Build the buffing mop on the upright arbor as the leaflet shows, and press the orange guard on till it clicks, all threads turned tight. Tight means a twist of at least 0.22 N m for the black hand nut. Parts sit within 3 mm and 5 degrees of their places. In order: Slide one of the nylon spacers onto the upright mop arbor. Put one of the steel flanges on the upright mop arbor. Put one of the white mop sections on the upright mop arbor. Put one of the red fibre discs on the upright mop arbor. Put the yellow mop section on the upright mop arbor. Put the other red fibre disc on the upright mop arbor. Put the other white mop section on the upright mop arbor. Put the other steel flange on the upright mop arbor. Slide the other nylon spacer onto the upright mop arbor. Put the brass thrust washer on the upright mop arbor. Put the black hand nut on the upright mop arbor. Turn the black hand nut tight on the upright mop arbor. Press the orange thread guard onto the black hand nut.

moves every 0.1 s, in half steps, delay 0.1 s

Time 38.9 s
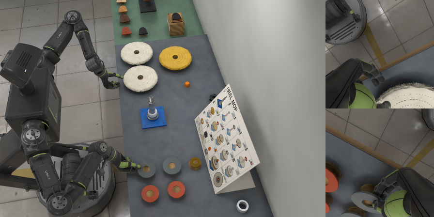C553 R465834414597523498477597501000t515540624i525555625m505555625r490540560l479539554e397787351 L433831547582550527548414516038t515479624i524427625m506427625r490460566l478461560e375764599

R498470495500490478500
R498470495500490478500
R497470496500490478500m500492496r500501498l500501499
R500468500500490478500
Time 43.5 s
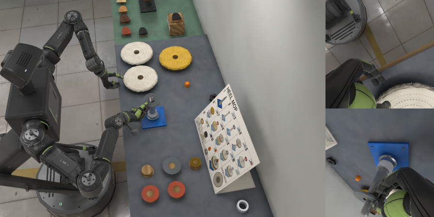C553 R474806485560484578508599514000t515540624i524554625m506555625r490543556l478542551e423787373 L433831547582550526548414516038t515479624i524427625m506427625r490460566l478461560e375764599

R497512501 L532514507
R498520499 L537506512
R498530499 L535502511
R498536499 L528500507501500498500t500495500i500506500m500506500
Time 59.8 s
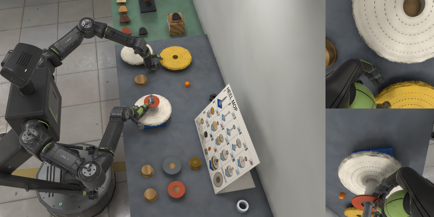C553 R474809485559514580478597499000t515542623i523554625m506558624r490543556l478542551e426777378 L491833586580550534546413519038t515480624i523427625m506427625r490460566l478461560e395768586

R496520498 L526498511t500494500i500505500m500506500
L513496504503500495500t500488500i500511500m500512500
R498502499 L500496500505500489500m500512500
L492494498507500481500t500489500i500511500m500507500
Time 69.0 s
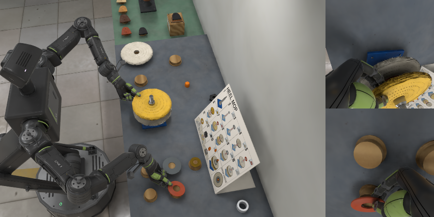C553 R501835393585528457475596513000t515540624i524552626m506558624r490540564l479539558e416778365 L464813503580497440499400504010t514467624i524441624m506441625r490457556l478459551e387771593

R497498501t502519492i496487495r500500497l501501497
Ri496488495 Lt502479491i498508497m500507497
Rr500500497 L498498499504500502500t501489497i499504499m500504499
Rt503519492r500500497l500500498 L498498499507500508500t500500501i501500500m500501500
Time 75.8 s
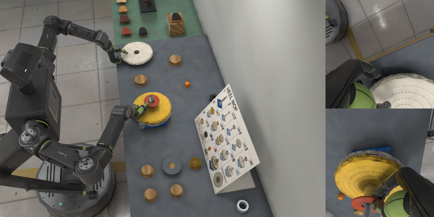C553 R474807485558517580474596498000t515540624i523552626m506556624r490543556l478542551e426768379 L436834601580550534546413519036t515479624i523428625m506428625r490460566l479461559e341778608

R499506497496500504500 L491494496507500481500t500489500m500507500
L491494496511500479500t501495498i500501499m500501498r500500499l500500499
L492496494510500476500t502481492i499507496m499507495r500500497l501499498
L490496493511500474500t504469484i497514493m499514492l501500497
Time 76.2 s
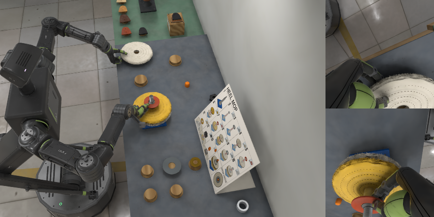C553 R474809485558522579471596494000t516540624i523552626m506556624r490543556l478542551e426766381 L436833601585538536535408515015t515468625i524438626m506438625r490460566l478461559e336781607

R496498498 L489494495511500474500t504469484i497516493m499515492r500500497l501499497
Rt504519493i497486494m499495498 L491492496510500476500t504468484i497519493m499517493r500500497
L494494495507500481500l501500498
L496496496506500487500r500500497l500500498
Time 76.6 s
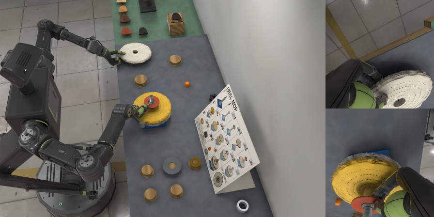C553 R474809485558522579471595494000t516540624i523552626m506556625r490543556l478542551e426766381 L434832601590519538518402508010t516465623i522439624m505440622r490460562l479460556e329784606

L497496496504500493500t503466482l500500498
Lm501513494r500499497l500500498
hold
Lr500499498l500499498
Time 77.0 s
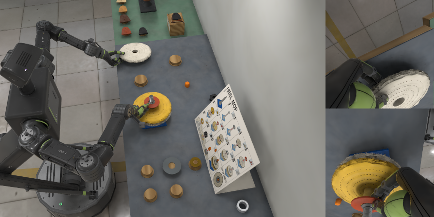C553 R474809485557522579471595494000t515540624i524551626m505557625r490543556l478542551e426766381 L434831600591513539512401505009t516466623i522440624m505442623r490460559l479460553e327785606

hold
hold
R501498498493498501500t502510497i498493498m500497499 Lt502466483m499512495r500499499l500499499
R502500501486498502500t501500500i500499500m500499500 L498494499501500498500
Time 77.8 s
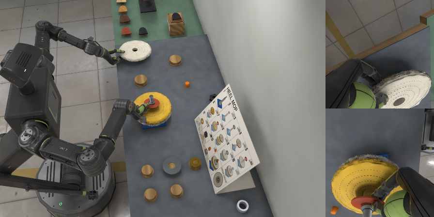C553 R474810485555535576470593479004t515537625i524552626m505558625r490543556l478542551e428763386 L435827601592511538510401505010t516466623i522440624m505441623r490458556l478458551e326785606

R502500505473496504500t500493500i500512498m501504500r500499504l500499504 L521440441502518496500
R499502502476496504500t500496500i500504499r500498506l501498504 L523448422501524498500t501469485i498514495m500512495
R495504493483498503500t499496501i500499500r500499505l500499504 L526454412501528498500t502470485i498513495
R487504482l501499504 L525458414501528498500t502471486m500512495
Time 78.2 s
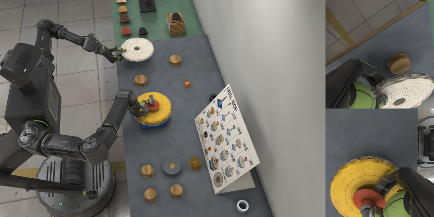C553 R474811486551551569468586460022t516529624i524566625m506565625r490542561l478540555e431758396 L439815589596509526509400503010t514466623i524441624m506441624r489457556l478458551e330783607

R473494464501502498500 L525456414499528497500i498512495m500511495
R468482444506508496500r500500502 L522454411499528497500t502472487
R483478431505526498500t500501500i500501500m500502501l500500501e470484445 L522454411502528496500
R503482423503546499500 L524454411502528496500i498511496
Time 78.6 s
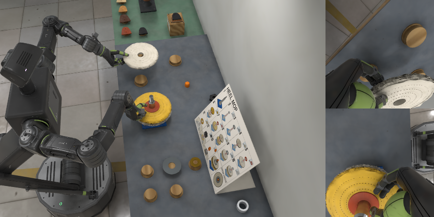C553 R470810479553552567468586460023t515527624i524565625m506565625r490541565l479539559e428757389 L445806569599508506508400501010t514466623i524441624m507440624r489457556l478458551e340778608

R517502421500558500500 L525456414499528497500
R525524419499564502500t500501500 L524458416498526499500
R528532418500566504500 L525458414501528498500
R528532418500566504500 L527460411501528498500e560458483
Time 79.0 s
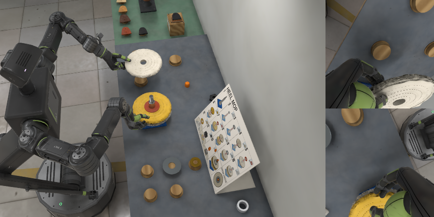C553 R474810461576551541455586476023t515528624i524566625m506566626r490541566l478539559e423755381 L450797550599507485507400500010t514466623i524441624m507440624r489457556l478458551e353770606

R529532420499564502500e497502496 L525468410499528497500e561460477
R529532420499566502500 L526474408499530497500
R529530420499566502500 L527482406499530497500
R531534421499564502500 L529488407499530497500t503472486
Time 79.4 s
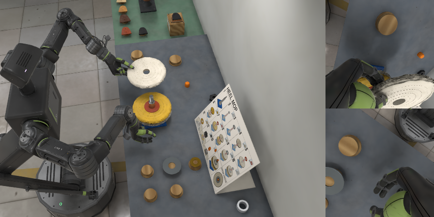C553 R481818442585553500447585501023t515528624i524566625m506566626r490541566l478539559e423756380 L456790529593507464506400498010t514466623i524441624m507440624r489457556l478458551e367762601

R528544431499556502500 L528494409501530498500
R520554447499542502500 L523498418501526498500
R512550468500526500500 L516498437499520497500t504470486i497513495m499512495e541486471
R503540486500512500500 L510498458499516497500t504469485m498513495e525490481
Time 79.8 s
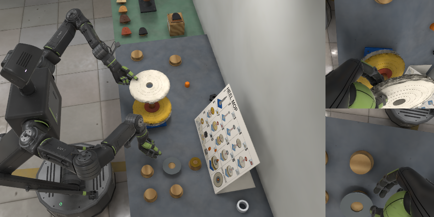C553 R487828426576555465450584522023t515528624i524566625m506566626r490541566l478539559e425761381 L462789508584506445505400497010t514466623i524441624m507440624r489457556l478458551e382758594

R497520496 L503496481t505468484i497514494m498513494e513500491
L498498495e506502496
Lt505467483i498515494m500513494
Lt505466482m500514494
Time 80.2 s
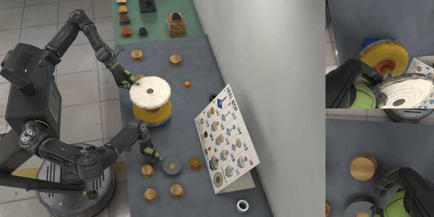C553 R488834424574555461451584525023t515528624i524566625m506566626r490541566l478539559e426763381 L464789502580506440504400496010t514466623i523441624m505441623r489457556l478458551e385757591

Lt505465482i498516494
hold
R499496502 L496498503t505466482
R498496504
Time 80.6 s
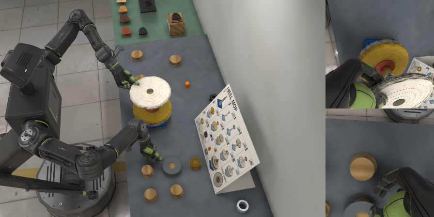C553 R488834424574555461451584525023t515528624i524566625m506566626r490541566l478539559e426763381 L464789502580505440504400496010t514466623i523441624m505440624r489457556l478458551e385757591

Lt504467484i498515494m500513495
hold
Lt504469484i498514494m500512495
Lt504470485
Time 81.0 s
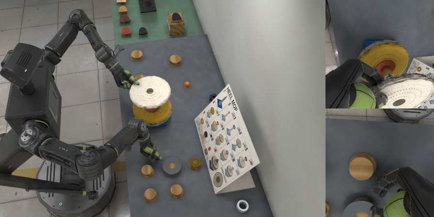C553 R488834425574555461451584525023t515528624i524566625m506566626r490541566l478539559e426763382 L464790503580505440504400496010t514466623i524441624m505440624r489457556l478458551e385757591

L499504502498500504500t504471486i497513495m500511495
L504518502498500508500i497512495
L504534500501500507500
L501548498
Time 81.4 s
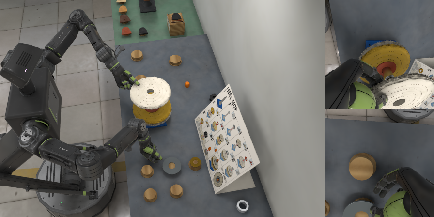C553 R488834425574555462451584525023t515528624i524566625m506566626r490541566l478539559e426763382 L464792503579508440507400497010t514466623i523441624m506440624r489457556l478458551e386758591

L498550499t504470486i498514495
L497540501t504469485i498514494m500512495
L497524501
hold
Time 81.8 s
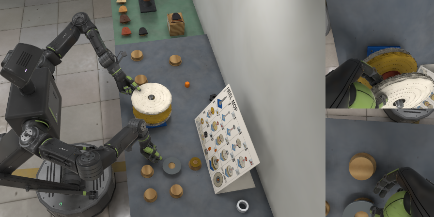C553 R488834425574555462451584525023t515528624i524566625m506566626r490541566l478539559e426763382 L465802503579509440509400496010t514466623i522441624m506440624r489457556l478458551e388762591

L498500499
Lt504468484i499515494
hold
R504502500
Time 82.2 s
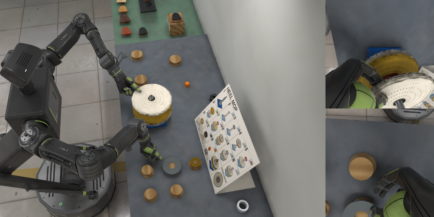C553 R488834425574555462451584525023t515528624i524566625m506566626r490541566l478539559e426763382 L465803503579509440509400496010t514466623i522441624m506440624r489457556l478458551e388763591

R513512502 L496500498501500498500
R522516500 L496506498502500496500
R530514493 L498514499
R530506488 L497516501t504469485i498514495
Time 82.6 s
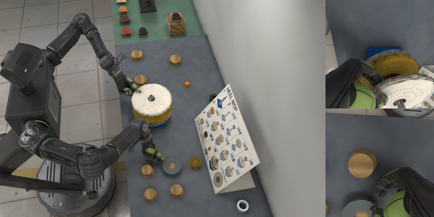C553 R491836425574555461451584525023t515528624i524566625m506566626r490541566l478539559e427765383 L465804503579509440508400496010t514466623i523441624m507440624r489457556l478458551e389763591

R527502487 L497514501
R516500490500500496500t500505500i500495500m500495500 L498510499
R504498496497500492500 L498504499
R496498500492500485500t500505500i500495500m500495500 Lt504470486i497512495m499511496
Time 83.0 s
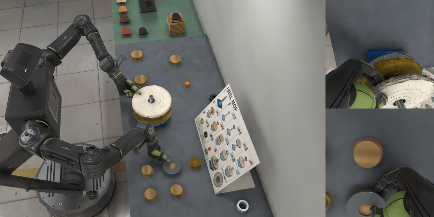C553 R497837422575554462452584525021t515529624i524565625m506564625r490541566l478539559e428767384 L465808503579509440508400495010t515466623i524441624m507440624r489457556l478458551e389765591

R494494504488500479500t500505500i500495500m500495500e501488507
R491494504488500479500t500504500i500495500m500495500 Lt504472487
R491494504488500479500t500505500i500495500m500499500
R494496504490500479500t500505500i500494500
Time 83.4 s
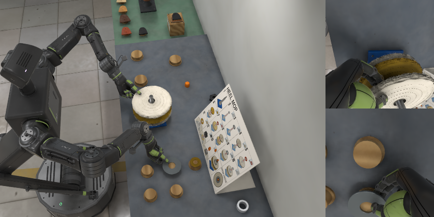C553 R496837423581541458464591519008t515535625i524558626m506558626r490541566l478539559e428765385 L465808503579509440508400495010t515466623i523441624m507440624r489457556l478458551e389766591

R494496504493500483500t500505500i500494500
R495496502494500490500t500505500i499499500m500501500
Rt500505498i498496498m500497499
Rt501513495i498492497m499493497r500500497l501501498
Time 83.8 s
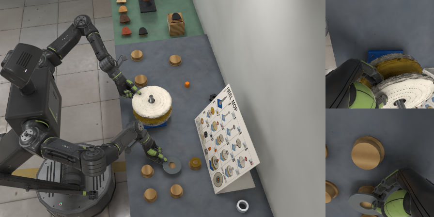C553 R496836423585528456475596513003t515539625i525555627m506558626r490541566l478539559e429765386 L465808503579509440508400495010t515466623i523441624m507440624r489457556l478458551e389766591

Rt502519491i497487494m499489495
Rt502520491i497487495r500500497l501500497
Rt502520491i497487494m500490495r500500497l501500498
Ri498487495r500500497l500500498
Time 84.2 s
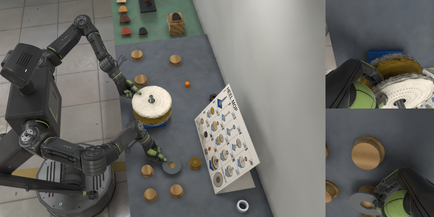C553 R496836423585528456475596513000t515541624i524555626m506556625r490541563l479540557e429765386 L465808503579509440508400495010t515466623i523441624m507440624r489457556l478458551e389766591

Rr500500497l500500498 L498498499502500501500t502485495i499507498m499506498
Rr500500497l500500498 L498498499507500508500t500501500i500501500m500501500
L498496499511500514500t500502500i500498500m500498500
Rr500501497l500501498 L498494499515500519500t500503499i500496500m500495500e513460478
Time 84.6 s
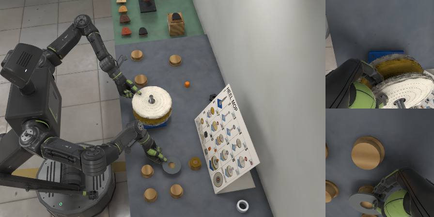C553 R496836423585528456475596513000t515540624i525554626m507556625r490540560l479539555e429765386 L465808503579513440511401493012t515467624i523441624m506440624r489457556l478458551e390764590

L498496499518500522500t500510499i500488500m500488500r500501502l500501501
L498496499521500526500t500511501i500486501m500488501r501503503l501503503
Rt503520492r500501498l500501498 L498496499519500525500t500508501m500493501r500502506l501502505
L496496500518500522500i500496500m500495501r500501504
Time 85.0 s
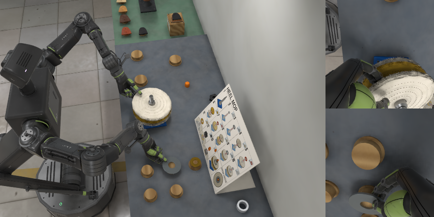C553 R496836423585528456475596513000t515540624i525554626m507556625r490541557l479540553e429765386 L464808503575533443527406481030t515476623i524430625m506431624r490459558l478460552e394756584

L491500504513500515500i500501500r500500503
L481502511505500507500r500500502l500499503
L467502526i500502500m500499500r500500502
L451498540497498501500m500501500r500500502l500500502
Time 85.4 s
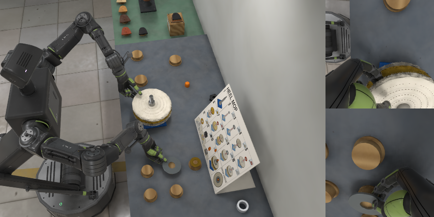C553 R496836423585528456475596513000t516540624i525554626m507556625r490542556l478541551e429765386 L462809503570547446538412472037t515479624i524426625m506426625r490460562l478461556e396753581

L456500547487486503500t500513500i500488500m500488500r500500502l500500501
L480504548470468505500t500517500i500483500m500485500r500500502e450520546
R498494499497500496500 L499508547459454506500r500500502l501500501e453532544
R498490499496500491500 L507508544456450507500e458538539
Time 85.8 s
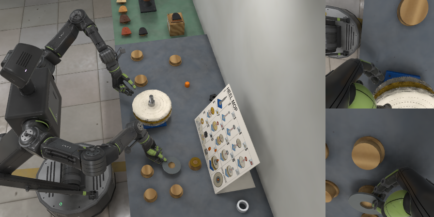C553 R495836423585528456475596513000t516540624i525554626m507556625r490542556l478541551e429765386 L455810513576543450542410487056t515488624i524418626m506417626r490460565l478460558e385757591

R497482501492500485500 L509508545455450509500e459534533
R496476500490500479500 L510506543453450508500l500501501e459530529
R496474500488500479500t504522491m498491496r499501500 L510506543454450506500
R496474498488500479500 L510506543456452507500
